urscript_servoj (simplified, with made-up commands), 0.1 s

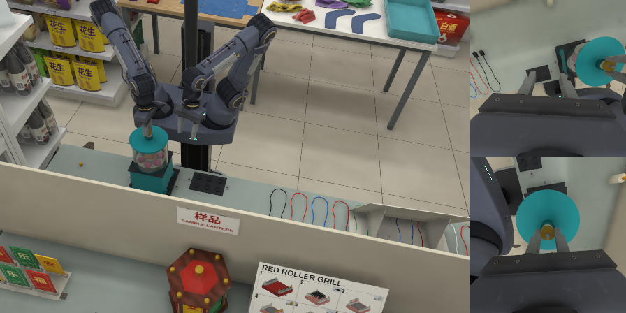R joints -28 14 5 116 -21 64 -42, 334 -86 330, 0 -1 -100, 100 -7 0, 27. L joints -43 7 -9 113 -21 61 23, 362 79 383, 19 -7 -98, -34 -94 0, 48. Torso joints 582. Base. Camera 1426 353 1457, -68 -5 -74, -16 98 8
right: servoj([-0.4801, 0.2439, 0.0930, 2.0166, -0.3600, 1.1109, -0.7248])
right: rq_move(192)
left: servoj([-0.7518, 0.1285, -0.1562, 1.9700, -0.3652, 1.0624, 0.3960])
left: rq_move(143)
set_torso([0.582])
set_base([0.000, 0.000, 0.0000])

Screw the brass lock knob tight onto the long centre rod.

right: servoj([-0.5278, 0.2435, 0.0321, 2.0166, -0.3411, 1.1114, -0.2628])
right: rq_move(255)
left: servoj([-0.7524, 0.1283, -0.1558, 1.9701, -0.3654, 1.0627, 0.3968])
set_base([0.000, 0.000, 0.0002])
